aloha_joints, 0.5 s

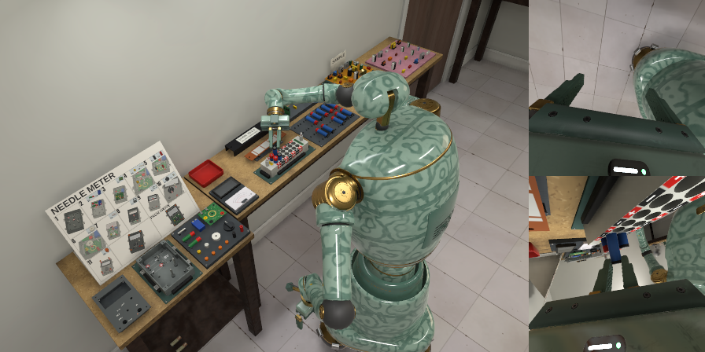R joints 96 5 -90 43 -65 108 -131, 540 55 900, -59 68 -43, -76 -65 1, 17. L joints -39 41 -13 112 30 -59 48, 108 341 497, 0 0 -100, 1 -100 0, 110. Torso joints 200. Base. Camera -347 895 1983, 53 -46 -71, -71 -70 -7
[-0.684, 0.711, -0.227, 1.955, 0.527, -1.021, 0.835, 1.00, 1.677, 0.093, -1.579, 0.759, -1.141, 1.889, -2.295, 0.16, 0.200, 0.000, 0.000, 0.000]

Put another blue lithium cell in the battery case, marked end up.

[-0.684, 0.712, -0.227, 1.955, 0.527, -1.021, 0.834, 1.00, 1.645, 0.076, -1.590, 0.721, -1.152, 1.890, -2.334, 0.10, 0.200, 0.000, 0.000, 0.000]
